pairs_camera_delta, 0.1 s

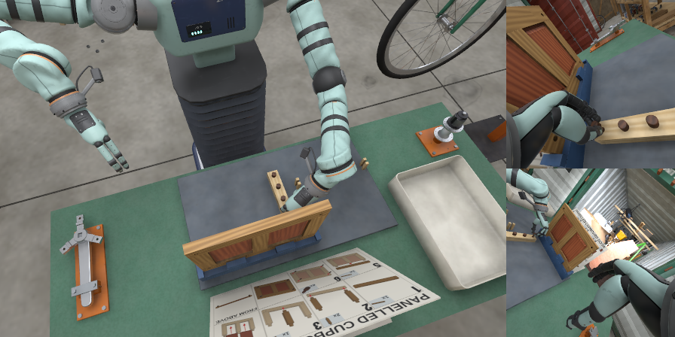R -301 -30 638, 13 59 80, 59 60 -54, 70, tips 13 -2 105, 20 81 105, 6 80 105. L 99 110 804, -10 36 93, 68 -66 33, 6, tips 13 -30 104, 20 -47 105, 6 -50 105. Base. Camera 832, -2 -46 -89

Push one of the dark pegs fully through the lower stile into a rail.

R: position x=+0 y=+0 z=+0 grip=+1 thumb thumb_x=+0 thumb_y=+0 thumb_z=+0 index index_x=+0 index_y=+0 index_z=+0 middle middle_x=+0 middle_y=+0 middle_z=+0 | L: position x=-1 y=-7 z=-12 rotation rx=+0.1 ry=+0.0 rz=+0.0 grip=-6 thumb thumb_x=+1 thumb_y=-8 thumb_z=-3 index index_x=-1 index_y=+5 index_z=-2 middle middle_x=+0 middle_y=+4 middle_z=-2 | base forward=+0 left=+0 turn_left=+0.0
